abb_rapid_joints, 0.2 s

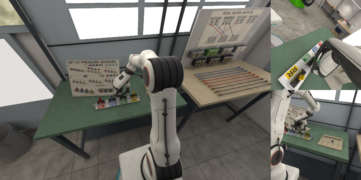R joints 5 21 95 7 95 -150, 556 73 916, 1 0 -100, -25 97 0, 7, tips 24 46 155, 25 87 157, 9 62 105, -14 57 93, -30 55 84. Torso joints 422. Base. Camera 20 132 1492, 68 -21 -70, -30 -95 0
MoveAbsJ [5.4,21.4,95.3,6.6,95.3,-150.3], vmax, fine, tool0;
g_MoveTo 6.9;
Set_thumb [24.3,46.2,154.8];
Set_index [25.3,87.1,156.6];
Set_middle [9.0,61.8,104.9];
Set_ring [-14.1,56.9,93.5];
Set_little [-30.2,55.2,84.5];
Set_torso [421.7];
Set_base [0.0,0.0,0.0];

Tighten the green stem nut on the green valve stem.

MoveAbsJ [5.4,21.4,95.2,6.5,95.3,-150.1], vmax, fine, tool0;
g_MoveTo 6.5;
Set_thumb [24.7,47.0,154.8];
Set_index [25.2,86.8,156.5];
Set_middle [8.8,62.2,104.5];
Set_ring [-14.1,57.0,93.6];
Set_little [-29.8,55.1,84.4];
Set_base [0.1,0.1,0.0];
